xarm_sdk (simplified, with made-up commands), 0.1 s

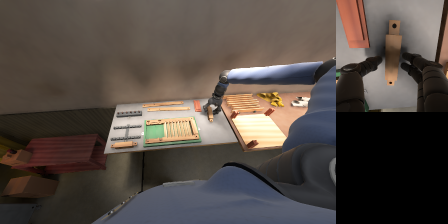R 659 -571 45, 0 0 -100, -36 -93 0, 50, tips 0 -37 177, 15 35 178, -15 35 178. Base. Head -15 50. Camera 130 -30 838, 61 -16 -77, -26 -97 0
arm.set_servo_cartesian([658.7, -571.3, 45.3, -180.0, -0.1, -21.1])
arm.set_gripper_position(279)
arm.move_thumb(0.0, -37.1, 176.7)
arm.move_index(15.2, 35.5, 177.9)
arm.move_middle(-15.2, 35.4, 178.1)
base.move(0.0, 0.0, 0.0)
head.move(-15.1, 50.5)

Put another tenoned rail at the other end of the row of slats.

arm.set_servo_cartesian([658.3, -571.5, 43.9, -180.0, -0.1, -21.1])
arm.set_gripper_position(282)
arm.move_thumb(0.0, -37.1, 176.8)
arm.move_index(15.2, 35.6, 177.8)
arm.move_middle(-15.2, 35.5, 178.1)
base.move(-0.1, 0.0, 0.0)
